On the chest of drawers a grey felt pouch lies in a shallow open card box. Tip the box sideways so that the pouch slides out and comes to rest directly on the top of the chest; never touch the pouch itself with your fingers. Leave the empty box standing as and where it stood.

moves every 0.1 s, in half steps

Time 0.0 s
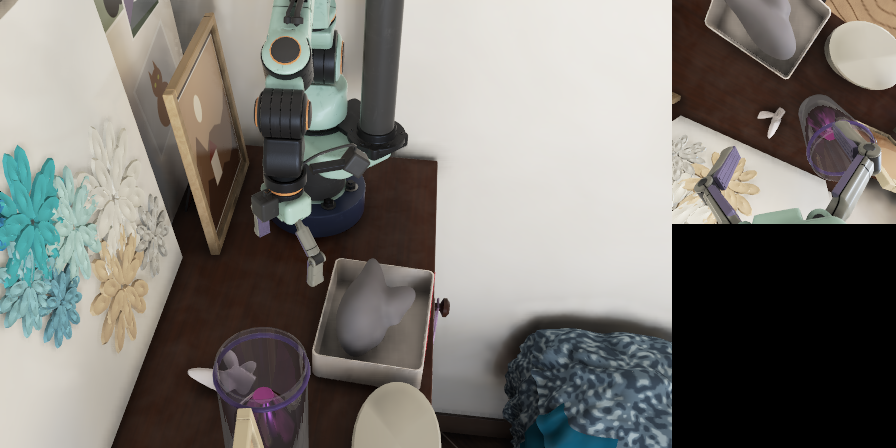C542 R489659410500600500562500422092e493579471

hold
hold
Re487500501
hold
Re475502500
hold
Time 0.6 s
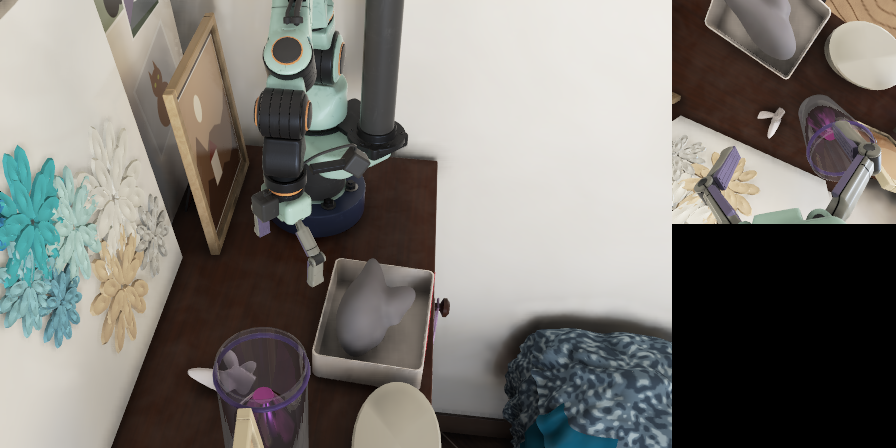C542 R489659410500600500563500422092e490579471

R502500499500502500460e474504498
R523510497499508504460e492504492
R548522495498516510460e508508483
R576534493496524516460
R586542492495532519465
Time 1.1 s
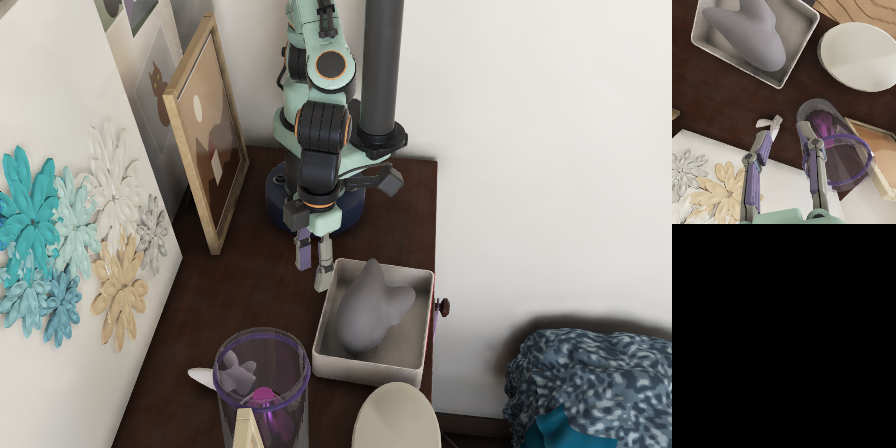C542 R498663409493600499553503415024e490581468

R590548493494536523500
R586552492492536523500
R578554492492536523500
R569554494492536523500
R559556495494538523500
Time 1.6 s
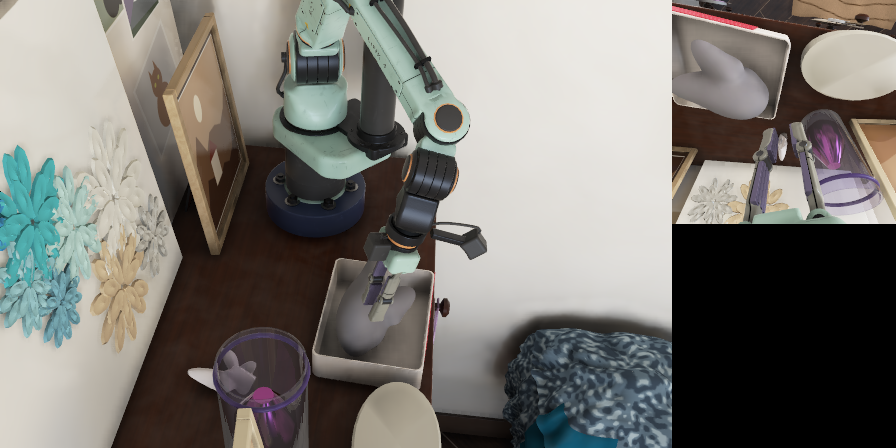C542 R517675407474597499526506403015e503589456

R550556496495538521500
R542558496495538521500
R533558498492536523500
R525558500492534523500
R515554499493532521500
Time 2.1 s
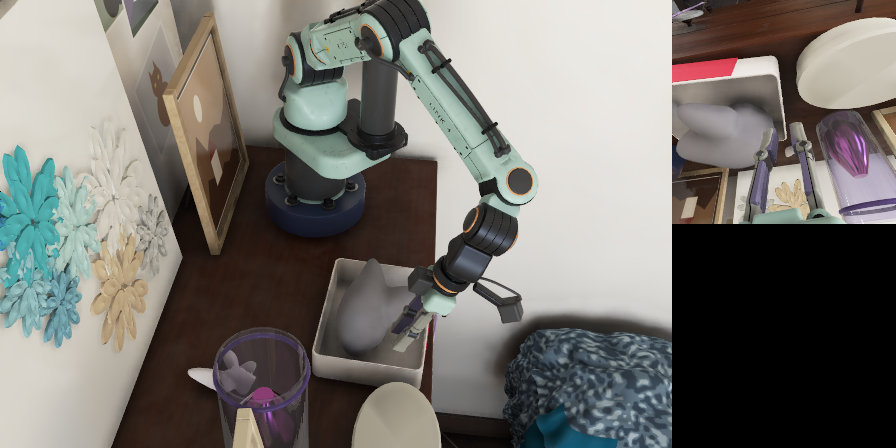C542 R525688406458591505495503400015e518604447

R509548498496528518500
R504538499497522514500e525554479
R500524500498514508500
hold
hold
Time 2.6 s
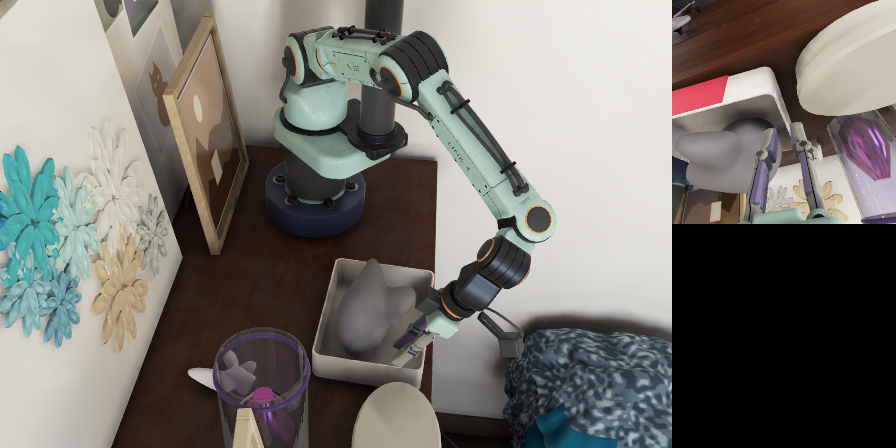C542 R526695406452587509482500402015e524614443

hold
R500516502
R499534506
R497550505
R497556503
R498550500
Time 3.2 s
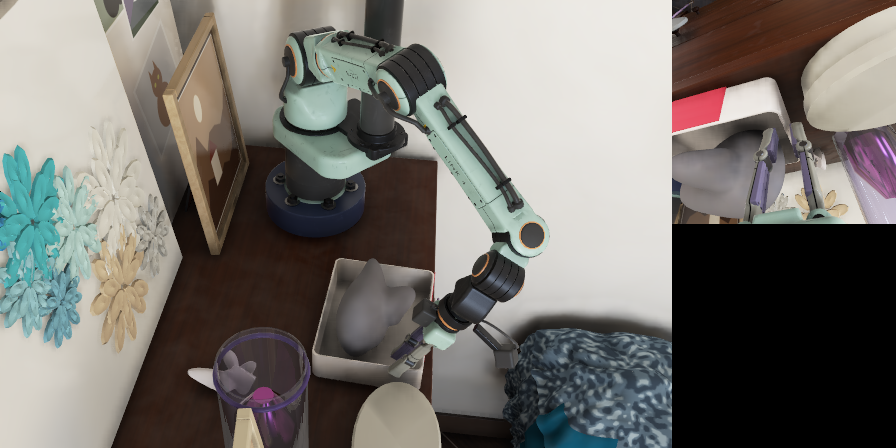C542 R525702407452587509482500402015e524618441

R500542500
R500528500
R499516498
hold
hold
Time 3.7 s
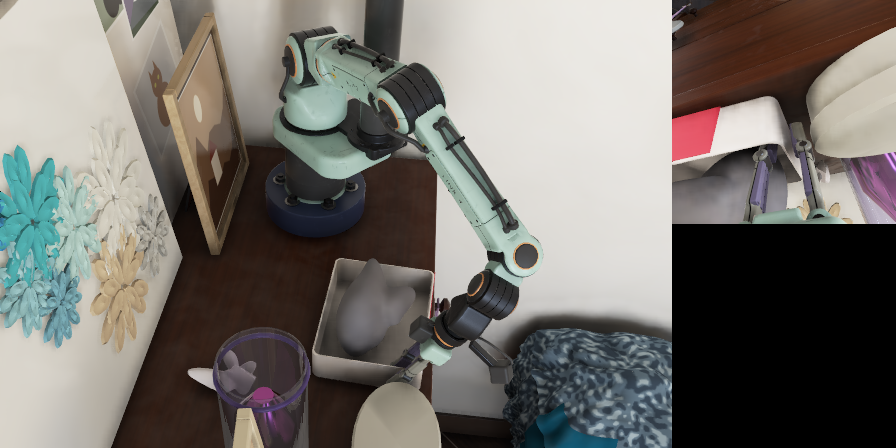C542 R525709406452587509482500402015e524623440

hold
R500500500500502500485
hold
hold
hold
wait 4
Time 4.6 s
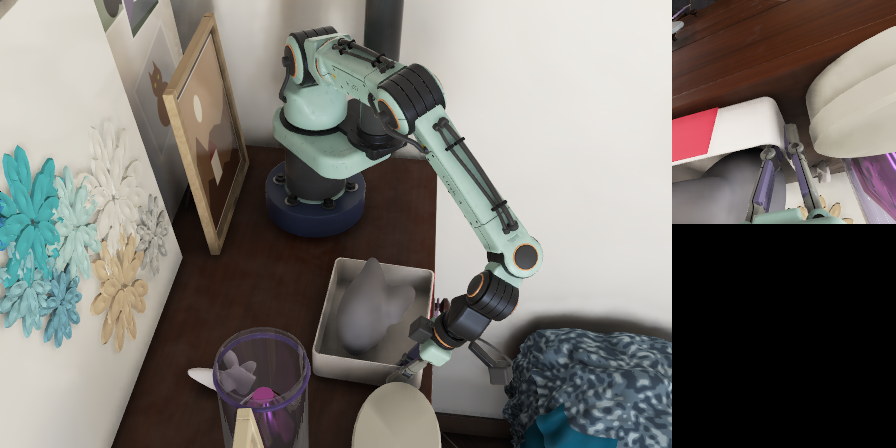C542 R525709406452587509481500402002e524623440

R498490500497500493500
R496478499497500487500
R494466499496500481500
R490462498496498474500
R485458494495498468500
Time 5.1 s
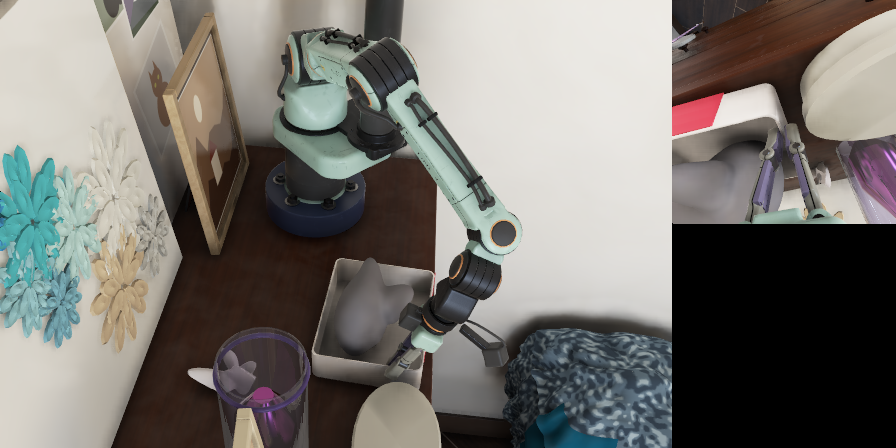C542 R523703406464593506482500402004e516615440

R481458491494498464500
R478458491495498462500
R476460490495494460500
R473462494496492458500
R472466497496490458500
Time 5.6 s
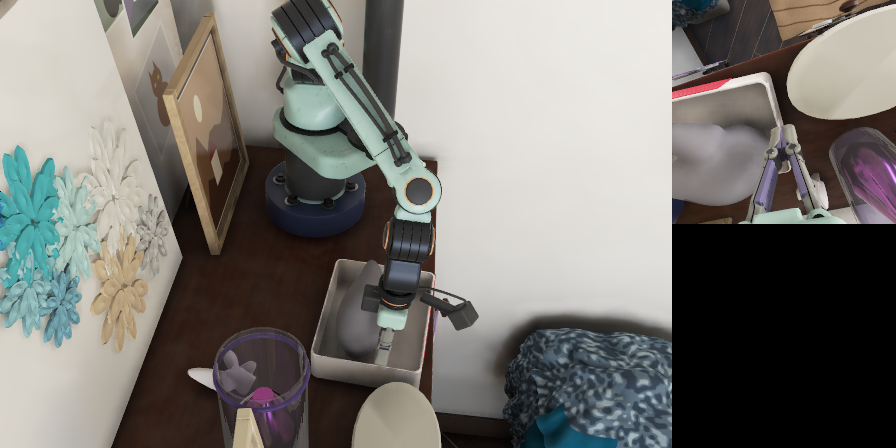C542 R518694404495600501486500401000e494602444

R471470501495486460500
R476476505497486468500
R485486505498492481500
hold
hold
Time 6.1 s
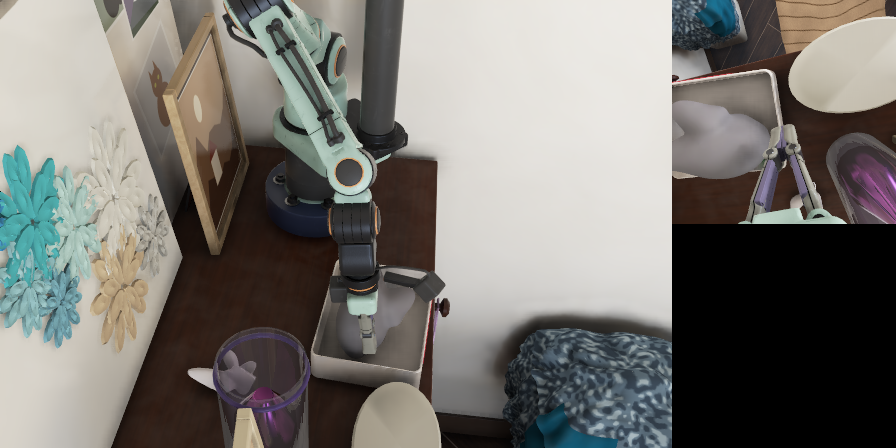C542 R514690405513599499493500400000e480598449

hold
R508502500502502511513
R516504500503504523500
R524510502504506534500
R526514504505508538500
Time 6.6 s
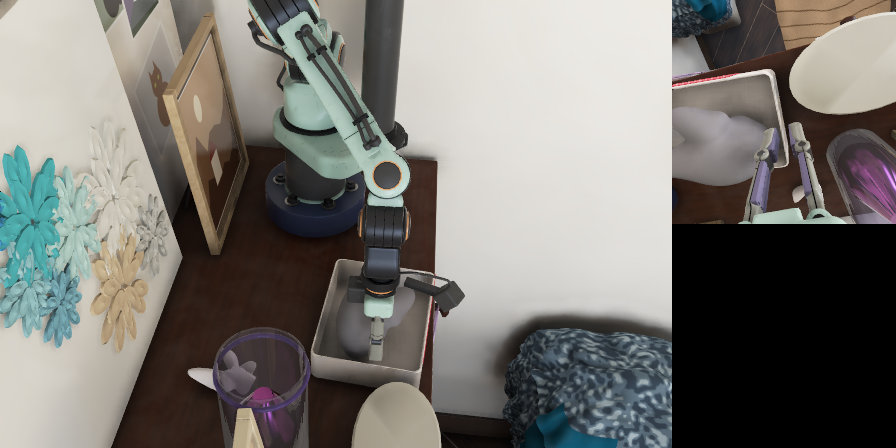C542 R517691405498600501490501400013e487599447

R526518504505508538500
R525522506505508538500
R521530505503506540500
R519534505503506540500
R514538501504506536500
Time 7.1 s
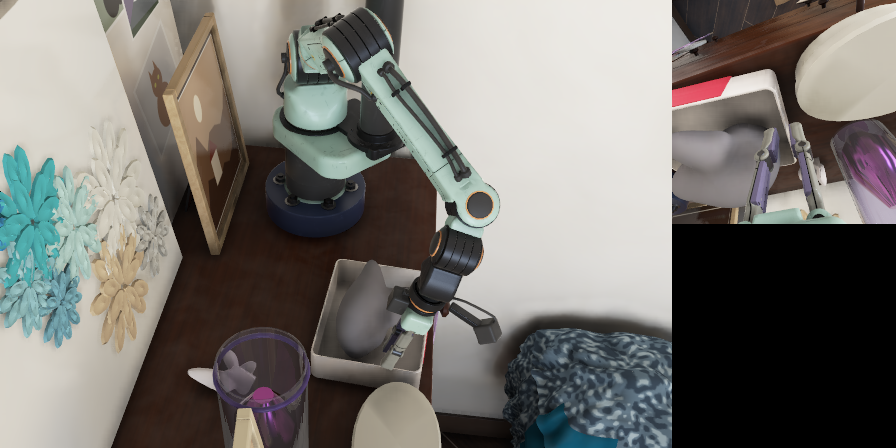C542 R522697406468595506484501401013e508607442

R512542501505506532500
R508544502504506528500
R508542502503504523500
R503538503
R504532501
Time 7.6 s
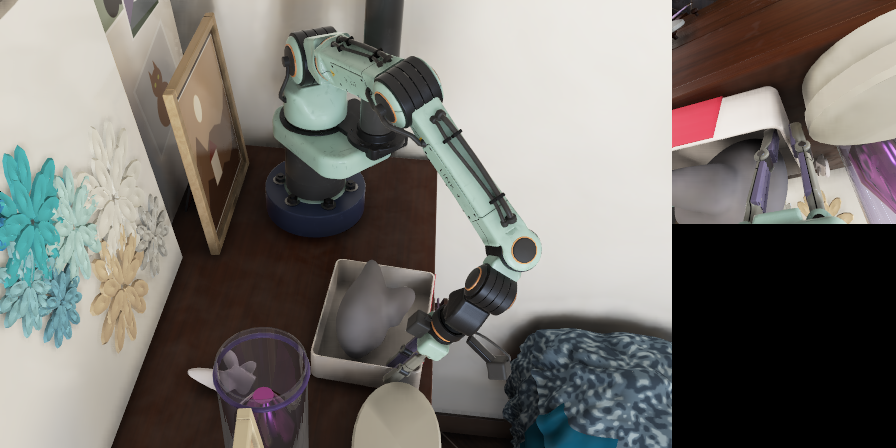C542 R524707406452587510480500402013e523621440

R500522500
R502516500
hold
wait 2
R500500500500500500487
hold
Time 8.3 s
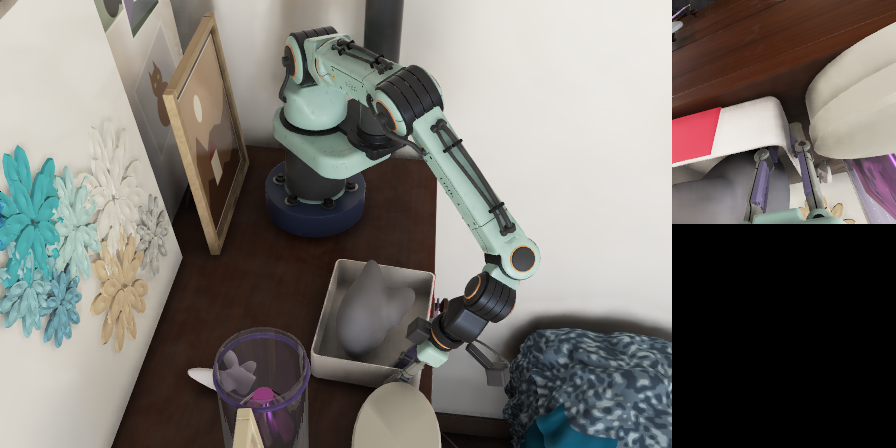C542 R524709406452587510481500402013e523623439

hold
hold
hold
hold
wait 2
R498490500499500496500
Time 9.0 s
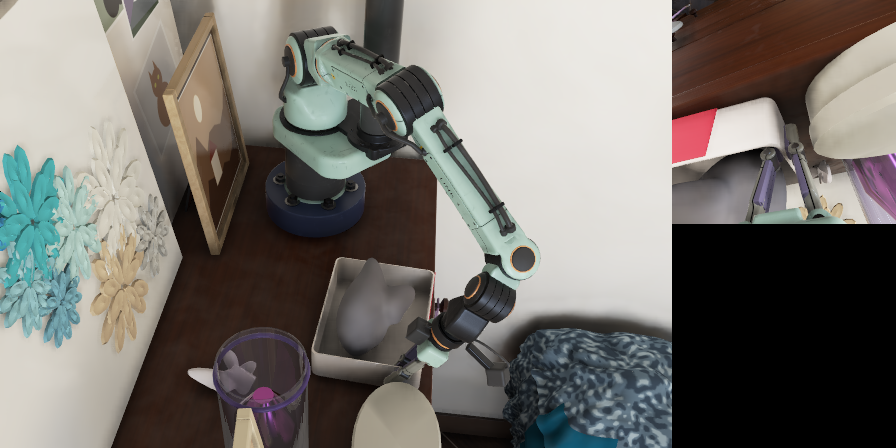C542 R524709406452587510481500402002e524623439

R496478499496500489500
R492466498494500480500
R490462498496500474500
R485460494497500468500
R481456491496498464500
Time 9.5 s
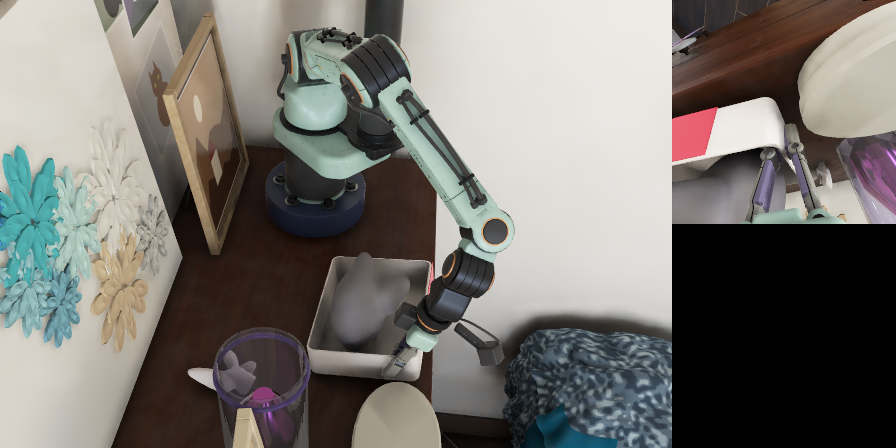C542 R522703406466594506481499402002e511612440

R478456491495496460500
R477458492494494457500
R474462496496492458500
R472466497495488460500
R472468504497486462500
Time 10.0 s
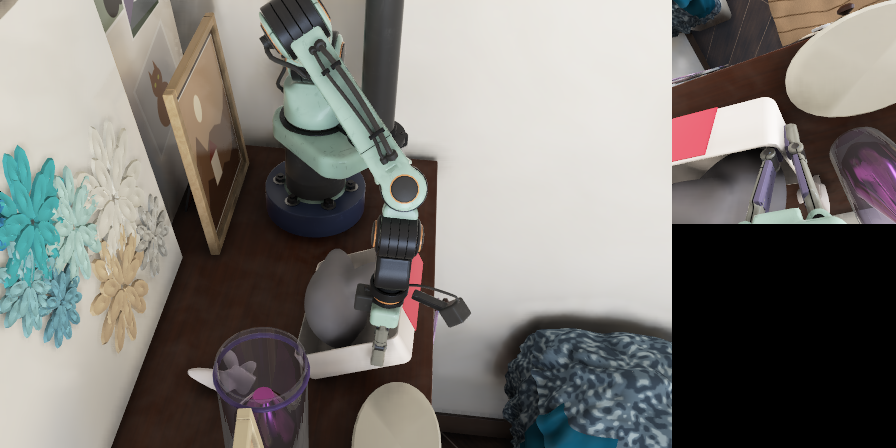C542 R517694404498600500486500401002e489601445

R471470508497482462500
R472474516501480463500
R473478520502478464500
R473480527502476466500
R472480530502474466500
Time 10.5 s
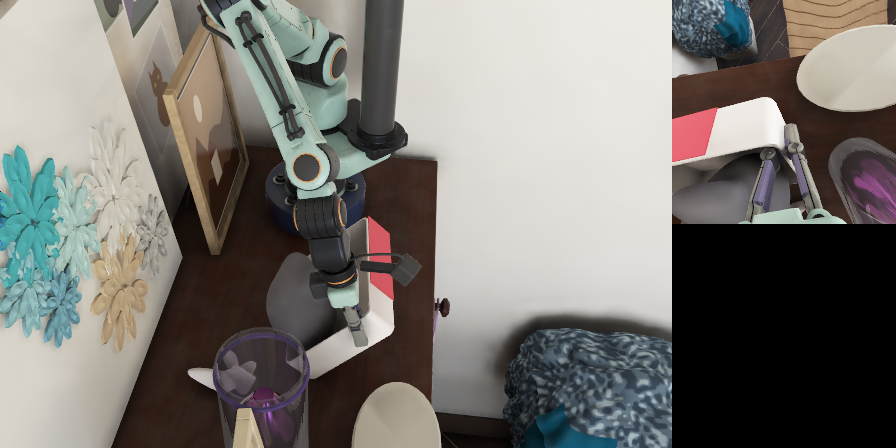C542 R510688408528596500502500400002e471597453

R473484537504472468500
R474486539505472468500
R474488539507470471500
R474490539509470471500
R474492541509470471500
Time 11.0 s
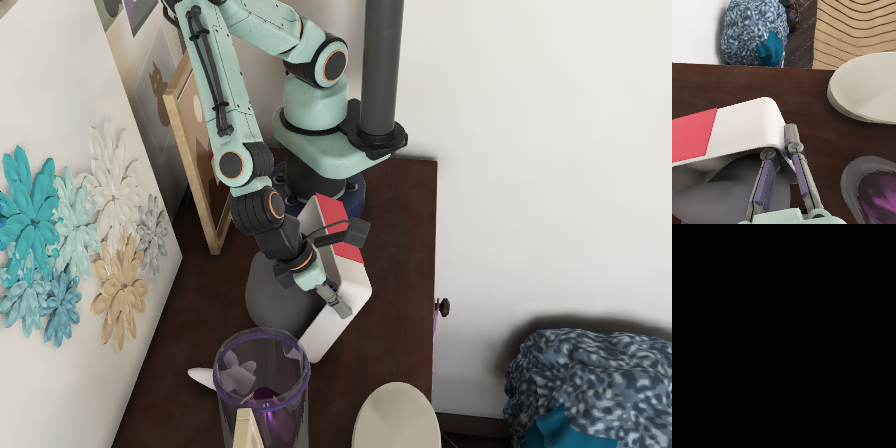C542 R504685417549586512525499403002e460598459

R476494542511470472500
R476496542512470474500
R476498540514468475500
R475498535515470473500
R476500533517470473500
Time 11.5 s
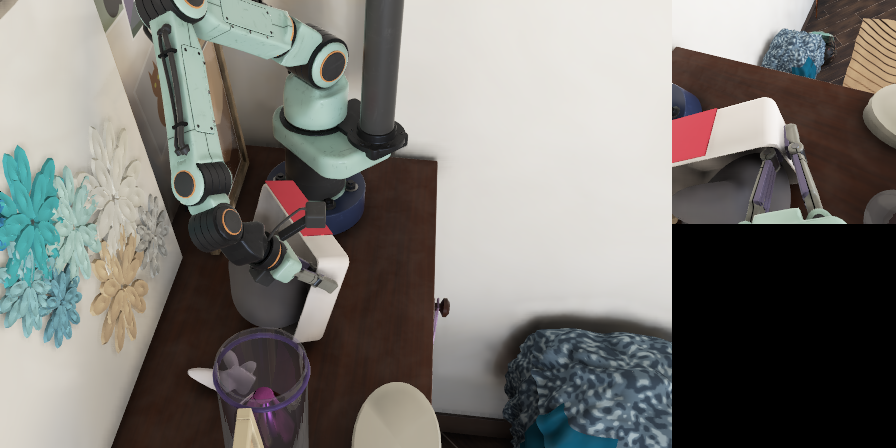C542 R499684425561573531545500411002e453604459

R475502527519472474500
R476504521518474476500
R478504513518480476500
R480504506517486479500
R484506498516492483500
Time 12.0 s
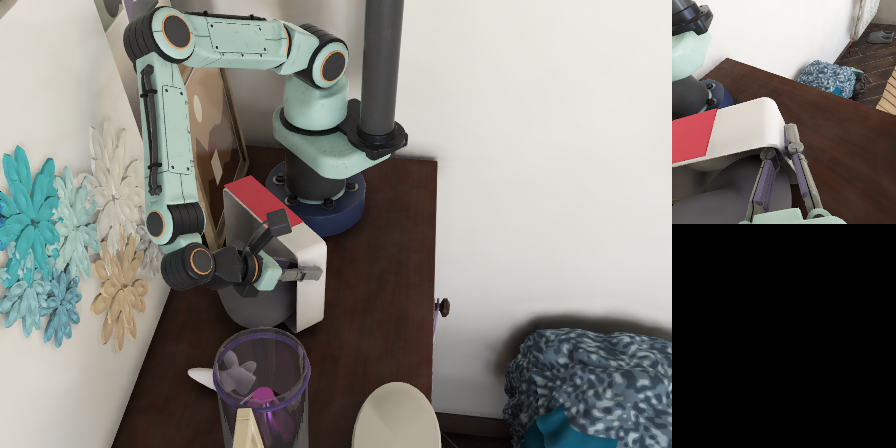C542 R494685430567552553563499422002e449615455

R487506495513494487500
R493504496508498492500
hold
hold
hold
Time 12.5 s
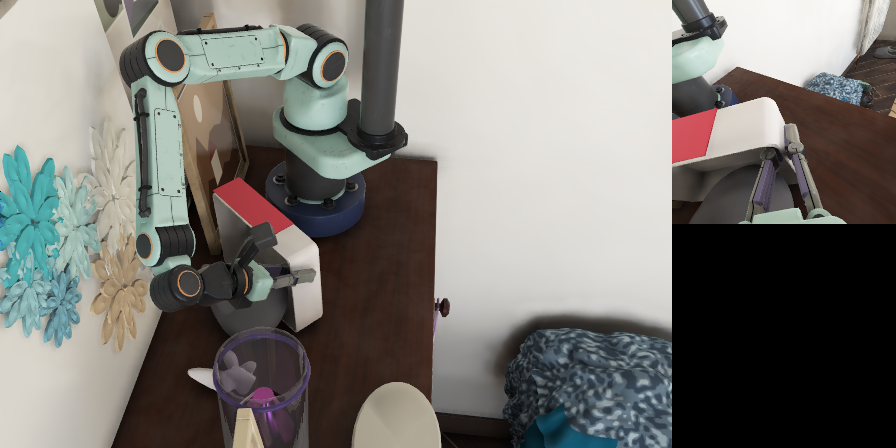C542 R492685430569545557564500423002e448620453

hold
hold
hold
hold
hold
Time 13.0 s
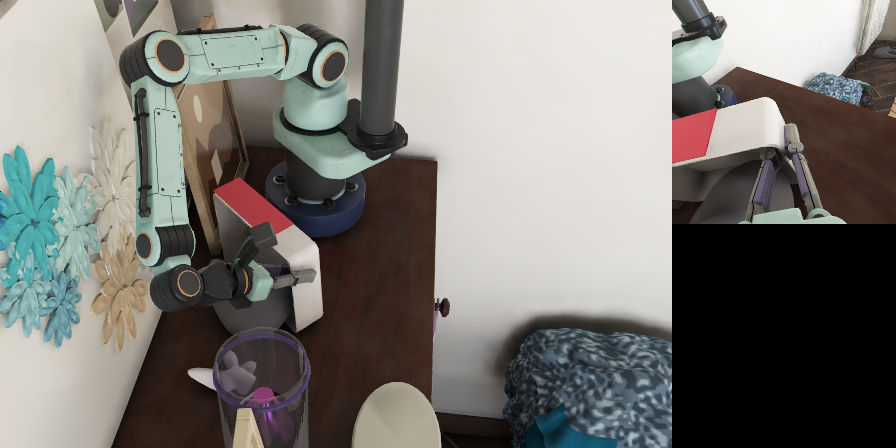C542 R492685430569545557564500423002e448620453

R521498499499500504500
R544496498496502509500
R567494493490506516500
R577492486485510521500
R577492479480514524500
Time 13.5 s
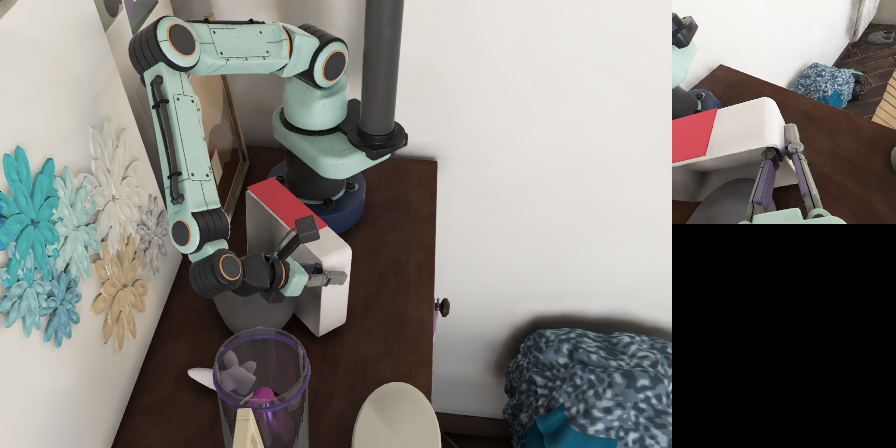C542 R502685428566553553562501421002e451616452

R567494477479518528500
R555496476480522530500
R547498474480524530500
R539500474483524529500
R534502477483524529500
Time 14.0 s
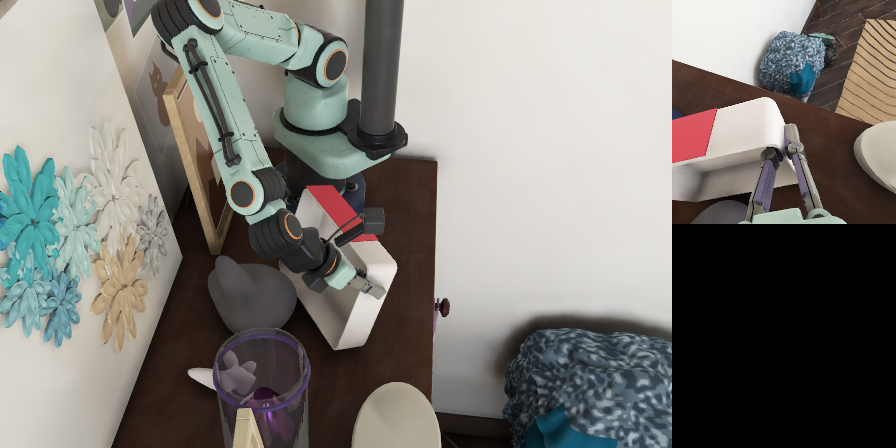C542 R516684422557576530546500411002e459605453

R528504478484524531500
R524506479486524532500
R522508478488524532500
R519510480488524532500
R517512479490524533500
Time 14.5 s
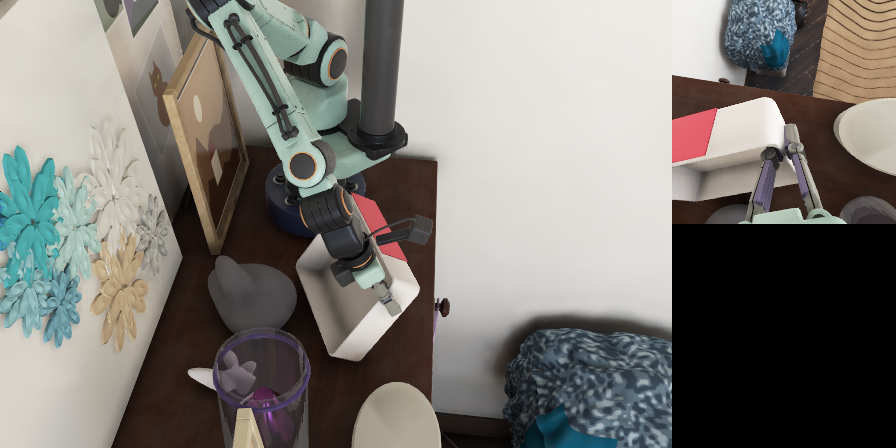C542 R521686417540591512528500404002e469598453

R513512480492526533500
R511514480492526533500
R509516480494524535500
R507520481496524536500
R507522481498522536500
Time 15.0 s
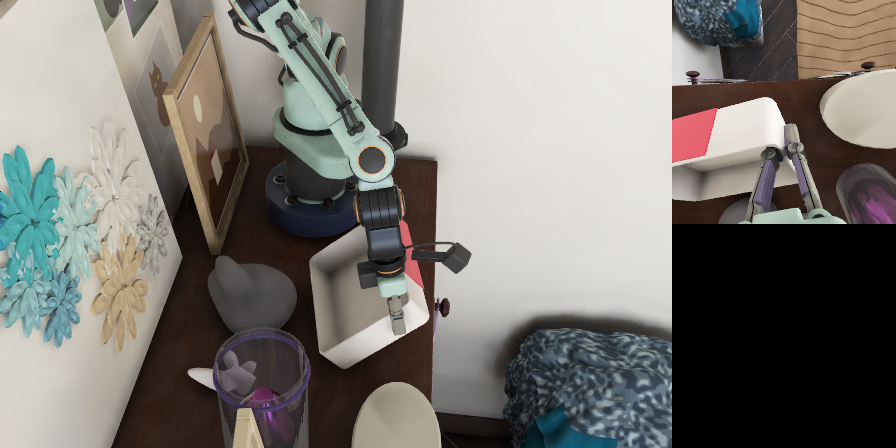C542 R524690413515599502509500400002e481596450

R504524482498522536500
R502526484499522537500
R500528484499520537500
R499530485501520537500
R499532485503518538500
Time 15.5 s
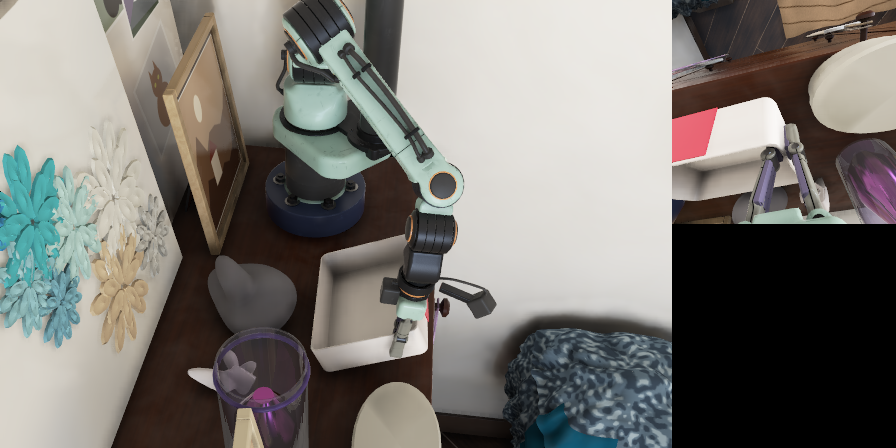C542 R524697409485599502492500400002e497602444

R501536488503516538500
R500538490503514538500
R500540492504510536500
R501538494505508532500
R503536497504504528500
